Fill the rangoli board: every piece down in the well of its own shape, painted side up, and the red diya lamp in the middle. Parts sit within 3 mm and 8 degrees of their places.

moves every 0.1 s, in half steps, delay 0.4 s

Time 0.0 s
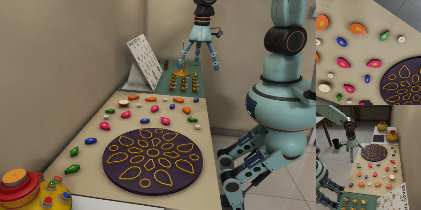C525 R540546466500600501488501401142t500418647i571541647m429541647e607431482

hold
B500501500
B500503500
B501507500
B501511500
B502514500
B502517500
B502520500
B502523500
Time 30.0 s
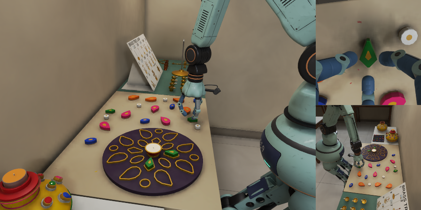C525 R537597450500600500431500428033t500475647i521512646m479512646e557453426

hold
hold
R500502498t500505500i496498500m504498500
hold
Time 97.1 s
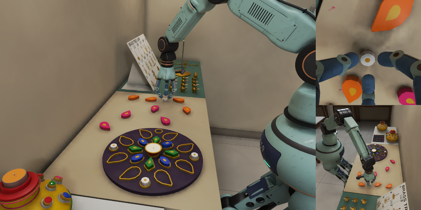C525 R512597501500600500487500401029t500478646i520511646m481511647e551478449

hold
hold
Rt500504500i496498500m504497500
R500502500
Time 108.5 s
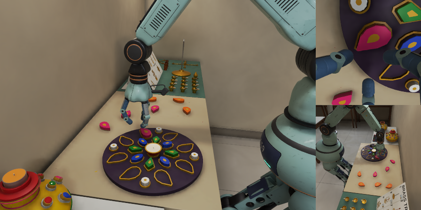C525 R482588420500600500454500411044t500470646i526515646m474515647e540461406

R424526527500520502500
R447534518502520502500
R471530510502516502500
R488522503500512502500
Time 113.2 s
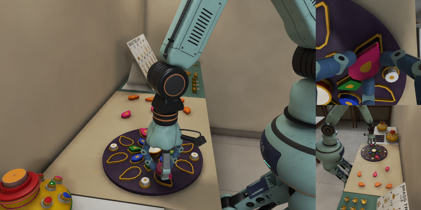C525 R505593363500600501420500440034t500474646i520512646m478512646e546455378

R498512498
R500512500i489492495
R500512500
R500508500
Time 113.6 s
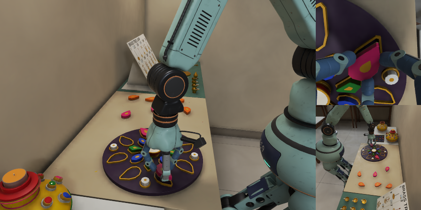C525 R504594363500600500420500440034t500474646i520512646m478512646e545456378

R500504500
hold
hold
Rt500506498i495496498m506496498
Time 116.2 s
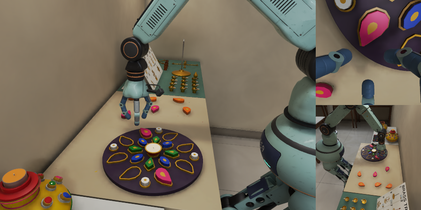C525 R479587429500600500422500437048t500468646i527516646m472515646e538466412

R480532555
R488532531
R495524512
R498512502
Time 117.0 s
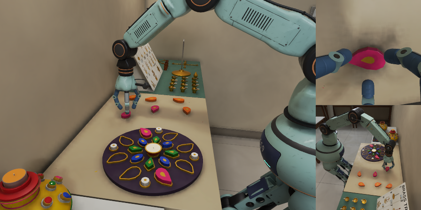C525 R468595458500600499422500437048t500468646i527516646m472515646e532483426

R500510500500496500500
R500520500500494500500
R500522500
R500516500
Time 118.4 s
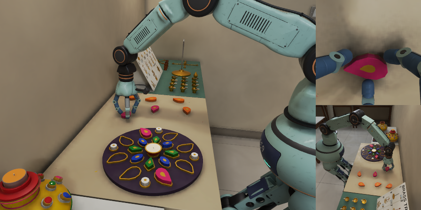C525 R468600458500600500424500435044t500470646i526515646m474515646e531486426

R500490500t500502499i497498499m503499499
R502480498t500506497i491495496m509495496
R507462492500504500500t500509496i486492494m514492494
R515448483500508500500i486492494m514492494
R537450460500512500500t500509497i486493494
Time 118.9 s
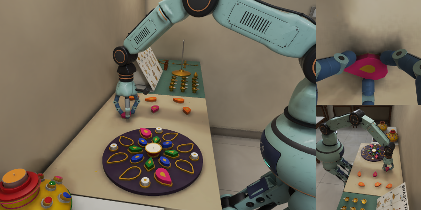C525 R468600458500600500424500435037t500474647i523513647m476514647e531486426

R558460440500518500500
R573476425500520500500i487494494
R580490417500520498500
R580498415500518498500
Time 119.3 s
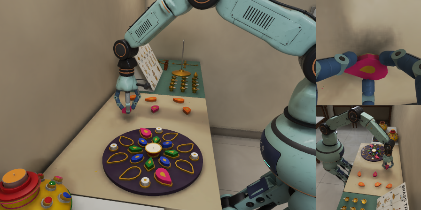C525 R471591455500600500421500439034t500475646i521512646m477513646e535475422

R580500415498518498500
R580500415498520498500
R580500417500520498500
R580500415500518498500i486495495
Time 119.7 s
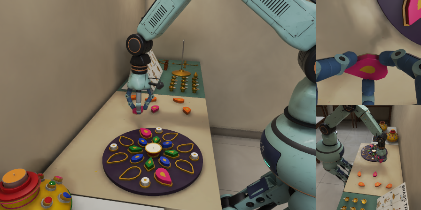C525 R487587438499600501413500451034t500475646i521512646m477513646e544460413

R580502415498518498500
R576506419498518500500
R571510425498518500500
R558518440498520498500
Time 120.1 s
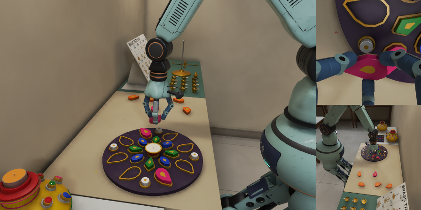C525 R505587419500600501407500464034t500475646i521512646m477513646e551450404

R543524455500520498500
R522524475500514498500
R509522489498510500500
R502514498498506500500
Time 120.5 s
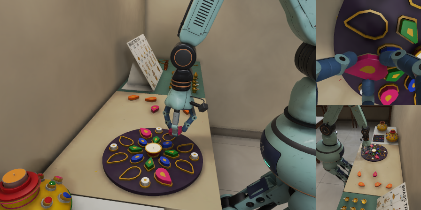C525 R521588402499600500403499478034t500475646i521512646m477513646e555446397

hold
hold
R500504498500498500500
R500510498500496500500
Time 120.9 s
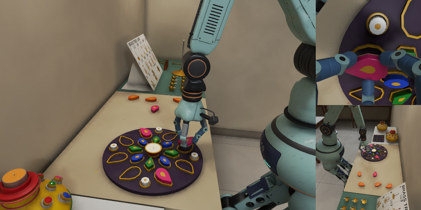C525 R526593397500600500401500488034t500475646i521512646m477513646e552448396

R498512500
R498512500
R500510500i486495494m514492494
R500508500
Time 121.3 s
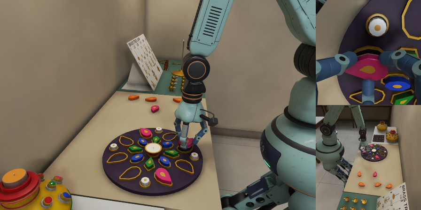C525 R526594397500600500401500488034t500475646i521512646m477513646e552448396

hold
R500502500
hold
hold
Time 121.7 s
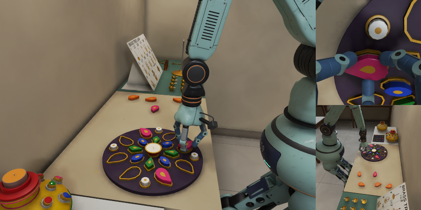C525 R525597397500600500401500486034t500475646i521512646m477513646e549451396

Rt500506498i489497496m511495496
R500498500t500502499i496499499m504498499
R500496500t500499500i501500500m499500500
R500494500t500497500i503501500m498501500
R500486500t500495500i504502500m497502500
R500478504
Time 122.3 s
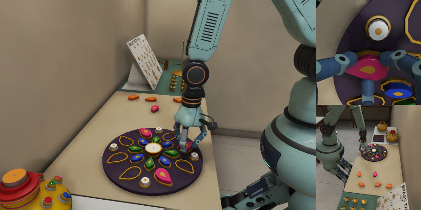C525 R525597397500600500401500486035t500475646i521512646m477513646e549451396

R495466522i504502500
R487460545i503502500m499501500
R477468577500498500500t500499501
R471482602
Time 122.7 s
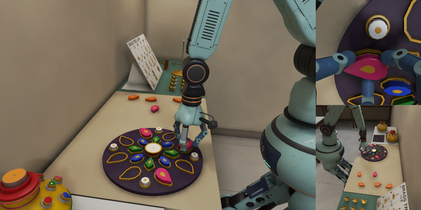C525 R525595397500600500401500486040t500472646i523513646m474514647e551449396

R468492618500498500500m500501500
R466498620t500499500
R466500622502498500500
R466500624502496500500
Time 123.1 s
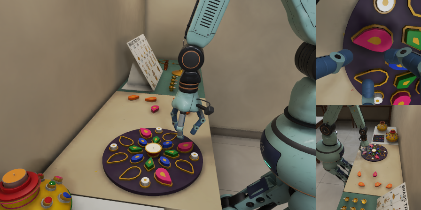C525 R522588410500600500401500486047t500469646i527516647m473515647e556446403

R466500622
R466500624502498500500
R466500622
R466500622502498500500
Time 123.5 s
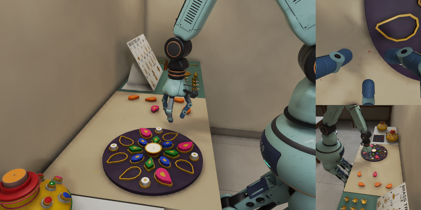C525 R514587436500600499401500484048t500468647i528516647m473516647e554451415

R466500620
R466502622502498502500
R468506618502498502500
R470512610502498500500
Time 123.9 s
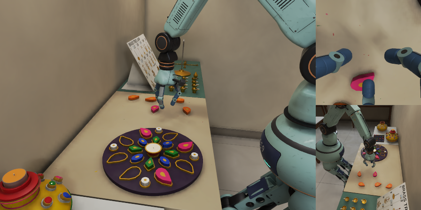C525 R507587463500600499402500483048t500468647i528516647m473516647e550460429

R476524589502498500500
R482534565502498502500
R488532535502498502500
R495526514
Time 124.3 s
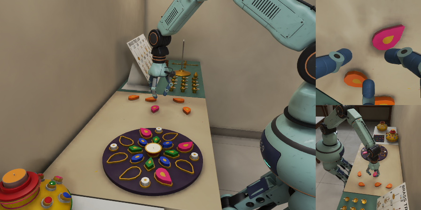C525 R500588490500600499402500481048t500468647i528516647m473516647e548474442

R498516502
hold
R500500500
hold
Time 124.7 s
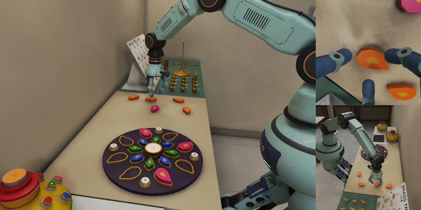C525 R496594502500600499402500479048t500468647i528516647m473516647e546485448

hold
R496504500500496500500
R494510498
R496516498500498500500
R500518498500498500500
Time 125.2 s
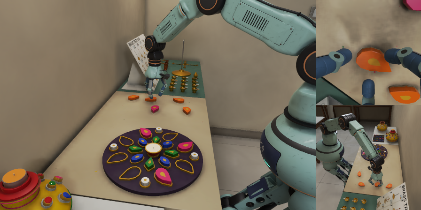C525 R496595502500600500402500480048t500468647i528516647m473516647e546485448

R500516500
R500512500
hold
hold
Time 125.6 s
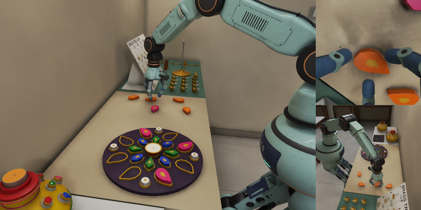C525 R496597502500600500403500478048t500468647i528516647m473516647e545487449

R500500500
hold
Rt500505500i496497500m504497500
hold
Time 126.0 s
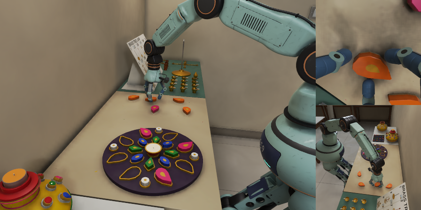C525 R496600502500600500403500477048t500468647i528516647m473516647e545488449

R500502500t500505500i496498500m504497500
Rt500505500i496498500m505498500
R500502500t500505500i496498500m505498500
Rt500501500i498499500m501500500
R500498500t500504498i495497498m505497498
R500490500t500508496i489494495m511493495
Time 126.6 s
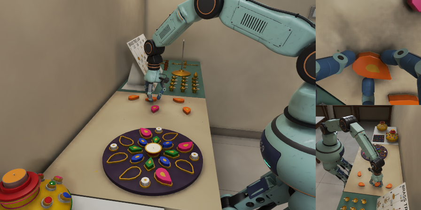C525 R496600502500600500403500477038t500473647i524514647m476513647e544489449

R500478498t500512495i486492493m515491493
R499458486500498500500t500510496
R496446468500496500500
R494450433500494500500
R491464401500492500500
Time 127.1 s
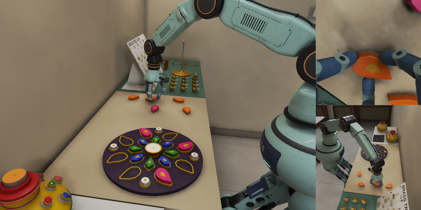C525 R496599502500600500403500477034t500475646i522513646m478513647e545487449

R490482383500490500500
R490494377500490498500
R490500377498490498500
R488500375498490500500
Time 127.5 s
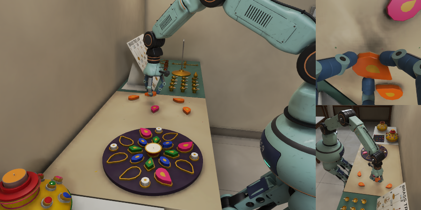C525 R495588491500600500404500474034t500476646i522512646m478512647e546474439

R491500373498490500500
R491500373498490500500
R490500377500490500500
R488500375500490500500
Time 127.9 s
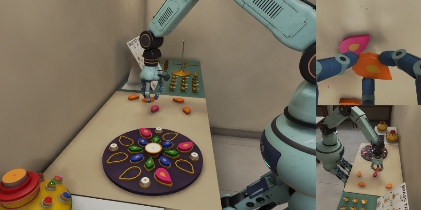C525 R492587464500600500406500466034t500476646i522512646m478512647e544464425

R488500375498492500500i487494494
R490500375498492500500
R490500377498490498500
R490500375498490498500
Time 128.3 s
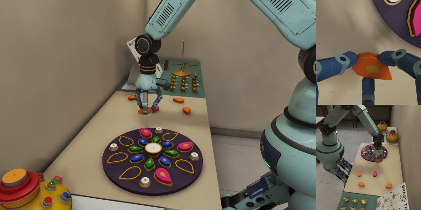C525 R490587436500600501409500459034t500476646i522512646m478512647e544459411

R490502375498490500500
R490502375498490500500
R490502381498490500500
R490508383498490500500
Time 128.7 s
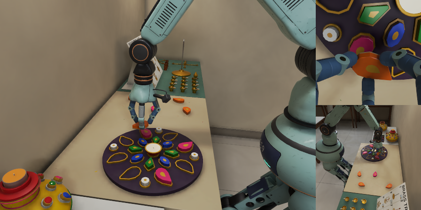C525 R488587408500600501412501452034t500476646i522512646m478512647e542458398

R493518403500490500500
R495526427500490500500
R495526460498492502500
R499522484
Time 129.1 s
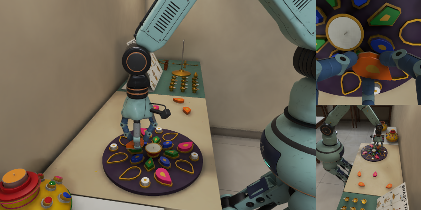C525 R486587384500600500415501447034t500476646i522512646m478512647e541458389

R500512496498498500500
hold
hold
R500504502500496500500
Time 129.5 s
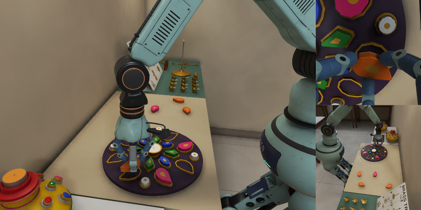C525 R484592368500600501419501441034t500476646i522512646m478512647e538463381

R500508502500494500500
R498512500
R498512500500498500500i487494495m514491493
R500510500
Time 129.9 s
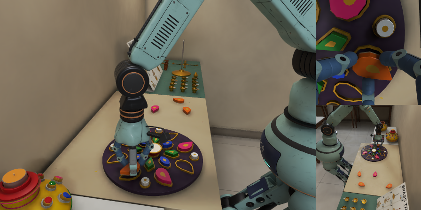C525 R484594367500600500420500440034t500476646i522512646m478512647e538464380

R500508500
R500506500
hold
hold
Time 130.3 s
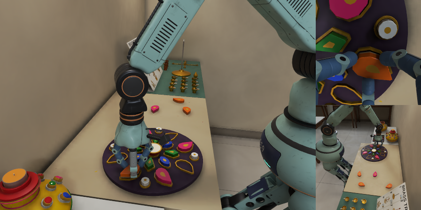C525 R484596367500600500422500438034t500476646i521512646m478512646e536465380

Rt500507497i490496496m511494495
R500498500t500503499i497499499m504498499
R500496500t500499500i501500500m499500500
R500494500t500497500i503502500m497501500
